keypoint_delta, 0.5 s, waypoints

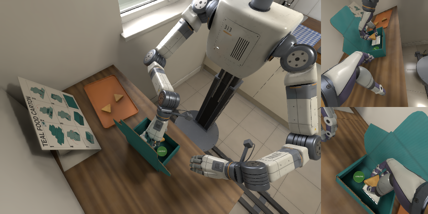R 24 729 282, 0 100 0, -46 1 -89, 38, tips 15 15 124, 21 59 126, 4 78 125, -13 62 121, -28 64 109. L 230 705 171, 5 98 17, 95 0 -31, 96, tips 15 12 123, 21 -105 124, 4 -106 125, -12 -107 122, -27 -103 103. Base. Camera 1724, 4 84 54, 100 -4 0

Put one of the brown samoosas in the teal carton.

R527502470494500484504499513t500509499i500494498m500498500r500498499l500500500 L500500500500500501500499500t500500500i500500500m500501500r500500500l500498499
